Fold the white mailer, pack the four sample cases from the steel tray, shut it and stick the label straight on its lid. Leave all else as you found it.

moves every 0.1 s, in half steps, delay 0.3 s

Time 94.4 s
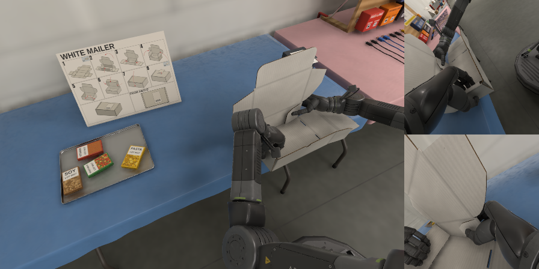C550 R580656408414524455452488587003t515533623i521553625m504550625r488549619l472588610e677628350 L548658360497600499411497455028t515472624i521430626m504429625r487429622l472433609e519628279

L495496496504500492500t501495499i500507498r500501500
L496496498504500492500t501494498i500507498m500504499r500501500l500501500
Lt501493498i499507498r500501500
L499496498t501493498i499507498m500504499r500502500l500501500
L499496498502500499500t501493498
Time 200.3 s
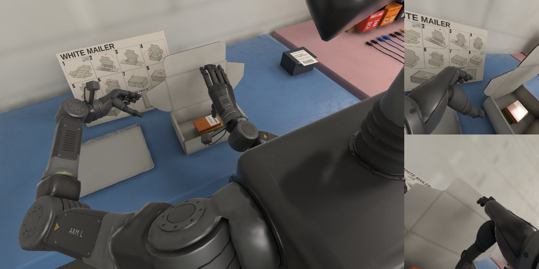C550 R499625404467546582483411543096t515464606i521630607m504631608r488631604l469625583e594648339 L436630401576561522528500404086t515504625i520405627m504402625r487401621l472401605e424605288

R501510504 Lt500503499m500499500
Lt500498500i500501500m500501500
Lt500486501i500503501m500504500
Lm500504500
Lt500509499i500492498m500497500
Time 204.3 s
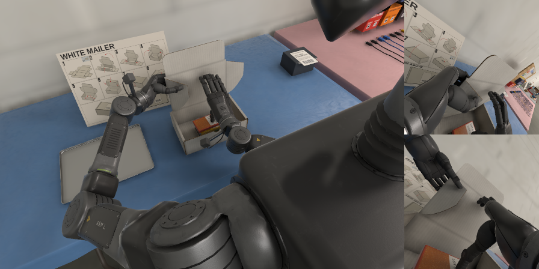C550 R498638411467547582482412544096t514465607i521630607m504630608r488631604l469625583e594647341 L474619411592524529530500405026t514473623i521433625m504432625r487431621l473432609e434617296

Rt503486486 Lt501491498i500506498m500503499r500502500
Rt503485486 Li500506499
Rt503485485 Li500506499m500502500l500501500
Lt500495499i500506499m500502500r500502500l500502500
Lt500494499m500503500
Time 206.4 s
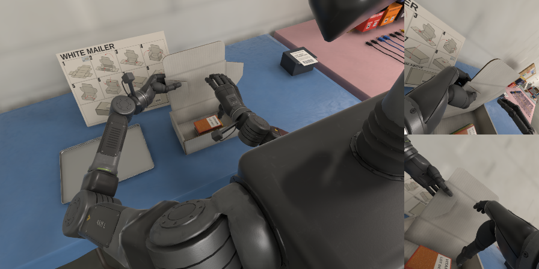C550 R506629402464564568475424559096t515476617i521612621m504612623r488613619l472609599e600648339 L473619411592524530530500405004t514461622i522442624m504442624r488440620l473443609e434617296

R584490490452466503500t500508504i500497500m500497500r500496500l500497502 Lt500486495i500512496m500506498
R580494501452470503500t500511504i500499500m500498500r500499500 Lt500482493i500513495m500507497
R576498526449476505500t500507503 L503500500500500500500t501479491i500515494m501508497r500502500
R570504548446484505500t500504501 Lt502475489i499516493m501508496
R570504558446486505500t500505501 Lt501478490i499515493
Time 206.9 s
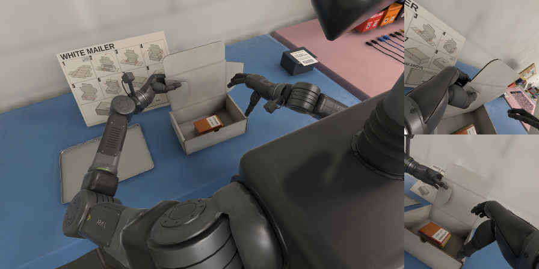C550 R528627398449582525455450574096t515486622i521599626m504600625r488599621l472600604e631634352 L473619411592524530531500405004t514462623i521442625m504443624r488442621l473443609e434617296

R571506559446488505500t500507502i500499500m500499500 L502500499t500480491i499514494r500502499
R571506559445488506500t500503500i500500499e518458514 Lt501477490i500515493r501503499
R555504564452492508500t500504501i500498500m500498500e485500516 Lt501476489i500516493m500509496
R516504583466500515500t500496499i500501500m499500500l500501500e453528530
R484504606479510518500t500499499m500501500l500499500 Lt500477490i498515494m500508496
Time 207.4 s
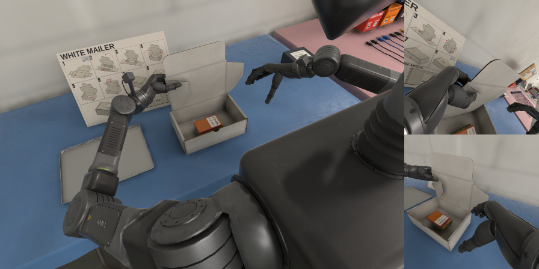C550 R546628409446582478445486582087t515496625i521597626m504598625r488599621l472599605e652608361 L473619412592524530531500405004t514461623i520443625m505443624r487443621l473443609e434617296

R465508618486516518500m500501500l500499500 Li498514494r500502499
R459506617489518516500 Lt501476489i498515493m500509495
R457508606492514513500 Li499516493
R453508594496510511500
R451508586496506508500
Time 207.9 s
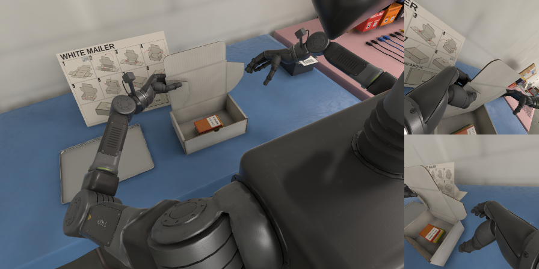C550 R546629434435565462450500586088t515496624i521598626m504598625r488599621l473596607e639613370 L473619412592524530531500405004t514461623i521443625m505443624r488443621l473443609e434617296

R457506566498504507500
R476502535500502503500
R492500509
hold
R500498497
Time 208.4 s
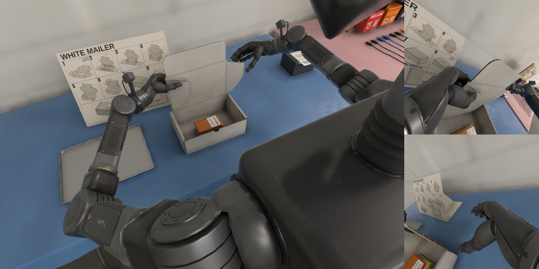C550 R534631456427557462454500589088t515496624i521598626m504598625r488599621l473595607e614612382 L473619412592524530530500405004t514461623i520443624m504443624r488443621l473443609e434617296

hold
Lt500477489
R498498497
hold
hold
hold
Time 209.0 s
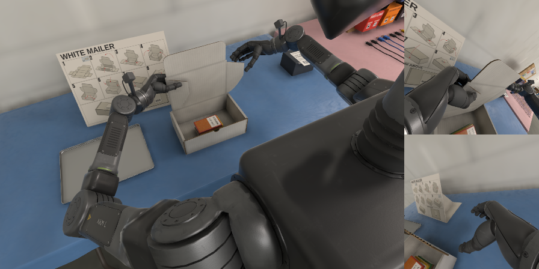C550 R534631457427558463455500589088t515496624i521598626m504598625r488599621l473595607e613612383 L473619412592524530530501405004t513461623i520443624m504443624r488443621l473443609e434617296

L498500497500498503500t500486494i500510496m500506497
L495500496500496503500t500498499i500502499m500501499r500501500
L492500496498496504500t500501500i500499500m500499500r500499500l500499500
L489498496499496506500t500501500i500498500m500498500r500498500l500498500
L477496489497498510500t499501500i500498500m500498500r500497500l500497500
L465494483495500516500t499501500i500498500m500497500r500497500l500497500
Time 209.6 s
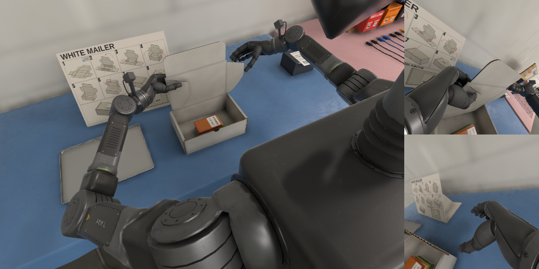C550 R533631457427558463455500589088t515496624i521598626m504598625r488599621l473595607e613612382 L473619412592525531532501405006t514463623i520442625m504442624r488443621l473443609e434616296

L453492477494504522500t500508500i500492500m500492500r500492500l499490500
L445494473493508525500t501515500i500485500m500486500r500487501l500488501
L437496469491510532500t502522500i501480500m500485501r500483501l500484501
L434498461491512539500t501520501i501481500m500484501r500487501l499480500e469452485
L458496439499510543500t500518501i501483501m500482501r500483500l500480498e464454455
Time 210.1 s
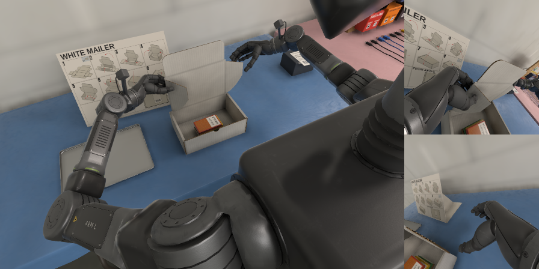C550 R533631456427558463455500589088t515496624i521598626m504598625r488599621l473595607e613612382 L465619408588539529531501405019t514469623i520435625m504436624r488436621l472436609e429611293

L492496419508506544500t500516500i500485500m500481500r500480500l500482496
L525498409514500547500t501514501i500484500m500481500r500481500l501485495
L544500415520494547500t501517498i500484497m500482499r500483499l500487494
L557502436521492542500t500517495i500484494m500482496r500483496l500488494
L562502456521490535500t500518492i500484492m500484493r500485494l500487492e504516465
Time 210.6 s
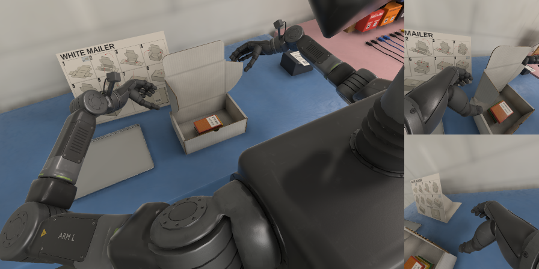C550 R533631457427558463455500589088t515496624i521598626m504598625r488599621l473595607e613612382 L455620393569568523523509403077t515499624i521406626m504407626r488408622l472407607e421600283

L562502469523488531500t499518490i500486491m500486491r500485492l499486489e520554480
L565504470524484532500t497517488i500483488m500484488r500481487l498485487e538584487
L573506464526482538500t499513489i500487490m500489491e557608493
L574506463529480543500t501507493i500491493m500491493r500490492e574618500
L570508493532474541500t502503496r500496496l499496495e594624523
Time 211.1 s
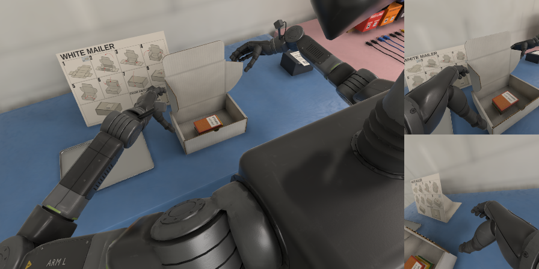C550 R533631457427558463455500589088t515496624i521598626m504598625r488599621l473595607e612612382 L468621380540581543525535410096t515526616i521382616m504382617r488383615l472387596e420601268

L565510537537470540500m500497498l499496495e618624549
L557516574539470536500e632610564
L552520591538470534500e633586566
L551520596538470534500e631564567
L549516593537472533500e620540568
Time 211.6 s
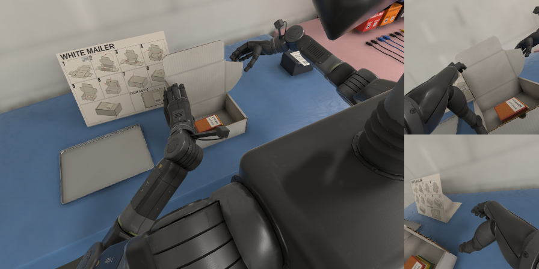C550 R533631456427558463455500589088t515496624i521598626m504598625r488599621l473595607e612611382 L484623381499572569525567430096t515536606i521370607m504370609r488369604l470377586e441631271

L536512563527482523500
L517502527514492512500
hold
L496498495500500500500
L498498497
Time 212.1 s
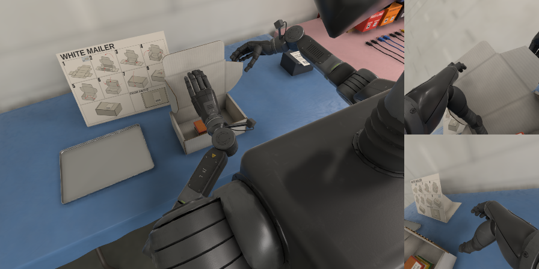C550 R534631457427558463455500589088t515496624i521598626m504598625r488599621l473595607e612612382 L494627403468547582518588457096t515536606i521370607m504370608r488369604l469375584e470645288

hold
hold
hold
hold
hold
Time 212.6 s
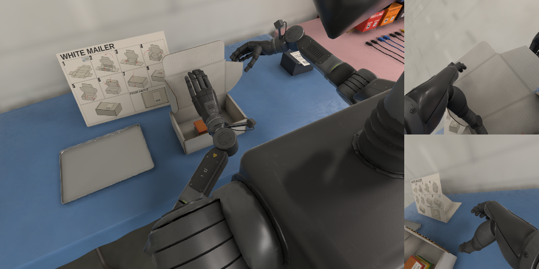C550 R534631457427558463455500589088t515496624i521598626m504598625r488599621l473595607e612612382 L494627403467546582517589457096t515536606i521370607m504370608r488369604l469375584e471645288

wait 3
R484496489t500502500m500499500r500498500l499497501 L494522509
R470496480t500506500i500496500m500495500r500494500l499494502 L487544519500498500500
R462498476l499494502 L485554523
R467498475t500505500m500495500r500494500l499496500 L488548521
R478496464500500503500t500505500i500497500m500495500r500494500l499499499 L492538513
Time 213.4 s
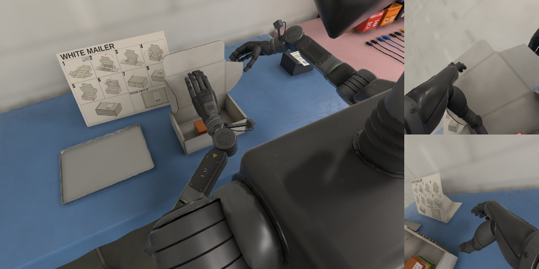C550 R532631455427557463455500589086t515497624i521598626m504598625r488598621l473592608e612612382 L493630405467546582517589457096t515536606i521370607m504370608r488369604l469375584e471645289

R493496450t500505500i500497500m500495500r500495500l499501499 L496526505
R505496439498500504500t500505500i500497500m500495500r500495500l499503498e551520472 L499518498
R506494434496500505500t500505500i500497500m500495500r500495500l499503498e555518470
R497492435496500508500t501504500i500497500m500495500r500495500l499504498e545518470 Lt501504498
R485488439496500508500t501504500i500497500m500495500r500495500l499508498 Lt502506497
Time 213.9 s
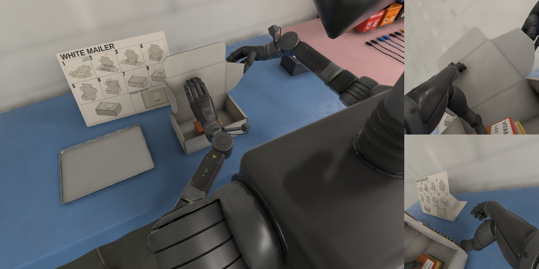C550 R527631446426557463455500589070t515506624i521592626m504589625r488589621l473582611e615616379 L491639409466546582518589457096t514534607i521370607m504370608r488369604l469375584e473645290

R475484449494500512500t502503500i500497500m500495500r500495500 Lt502507497
R468482457492500513500t502503501i500497500m500495500r500495500 Lt502507496m501501500
R459480465492498513500t503503501i500497500m500495500r500495500 Lt506507494
R454478474492498516500t503503501i500497500m500495500r500495500 Lt503508494
R459480485493500515500t502503500i500496500m500495500r500495500 Lt504508493
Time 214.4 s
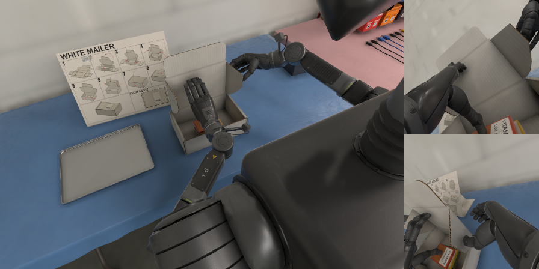C550 R525628431422549461455500589053t512516624i521587626m504582625r488581621l472589609e625620372 L492638408467547582518588456096t514533610i521370607m504370608r488369604l469375584e473646290

R467484492494502512500t502504500m500495500r500495500 Lt500508493m500499500
R472486496494500509500t502504500i500496500m500495500r500495500 Lt500508492
R473486497496500508500t502504500i501496500m500495500r500495500 Lt498508492
R476486498496500508500t502499500i501496500m500500499r500495500 Lt501509491
R477490499496500508500i500495500m500501500r499500500
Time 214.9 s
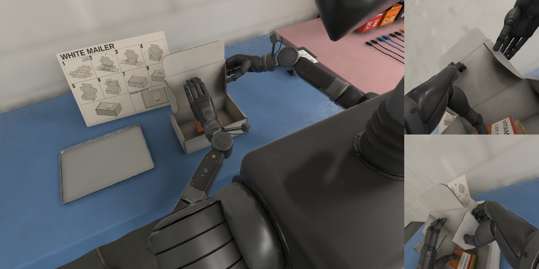C550 R515623425417537458455500589044t513520625i520582626m504574626r488573621l472590609e621624371 L491639409467547582518588456096t515534608i521370607m504370608r488369604l469375584e473646290

R481492501496500508500i500495500r500502500 Lt502510491
R484494502496502508500i500494500r500502500 Lt502510491
R485496503496502508500i500494500 Lt502511490
R485496503496500508500i500494500
R488496504i500494500 Lt502511490
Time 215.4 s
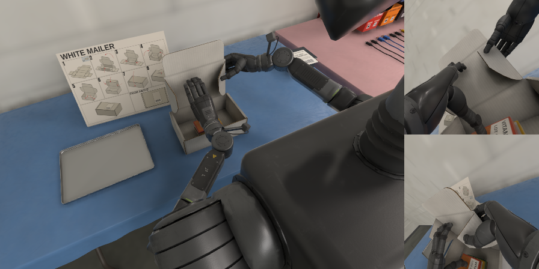C550 R510620425415529457454500589041t513518625i521575626m504573626r487571621l472590609e616625371 L491639409467547582518588457096t514534607i521370607m504369608r488369604l469375584e473646290

R492496503i500493500 Lt502512489
R492496503i500493500
Rt502508499i500496499m500498499 Lt503512489
R496498501t503522495i500492497m500494498r500498500 Lt503513488
Rt504534490i499487495m500491498r500496499l500499500
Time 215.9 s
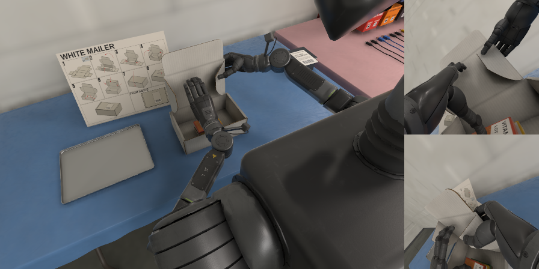C550 R508619426414525456455500589038t513518625i521567626m504573626r488571622l472590609e613627371 L491639409467547582518588457096t514535606i521370607m504369608r488369604l469375584e473646290

Rt504531489i499485494m500492498r500496499
Rt502520492i499482493m500492498r500496499l500499500 Lt502513488
Rt501512496i499482493m500494499l500498501
Ri500481493m500495499r500498500l500497501
Rt501514495i500481493m500496500r500498500l500498501 L500512493t502513487
